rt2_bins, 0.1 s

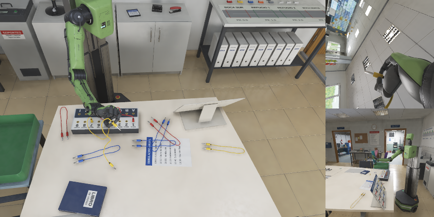R 733 -434 452, 83 -54 16, 32 69 65, 2, tips 18 35 106, 19 57 108, 7 46 63, -10 43 56. Base. Camera 1279 -783 1358, -39 50 -77, 72 68 8

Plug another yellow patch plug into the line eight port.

0 110 128 114 115 130 132 255 128 130 126 128 126 126 128 128 128 128 128 128 128 128 128
